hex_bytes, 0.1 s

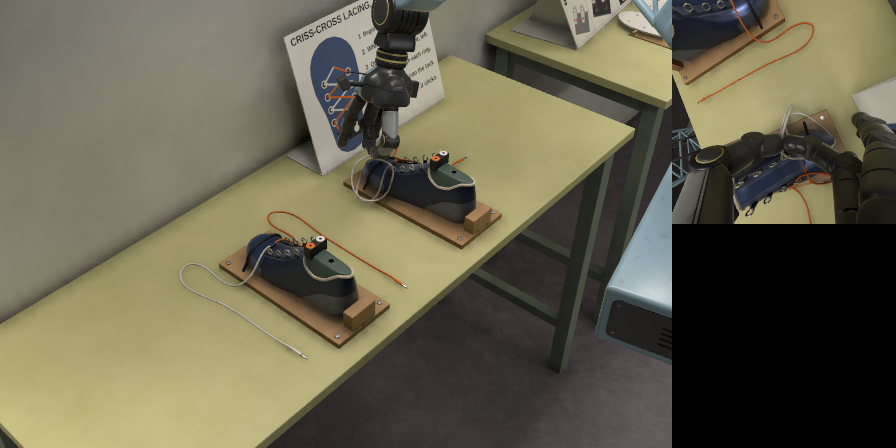R 57 978 1406, -18 94 -31, -33 24 91, 0, tips 0 -12 158, 30 96 175, 0 7 161, -30 96 175. Base. Camera 1087, -1 63 77, 100 2 0

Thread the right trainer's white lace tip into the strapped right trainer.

7BD7E180982B7DA785FFF800800800800800800800800800800800800800800800
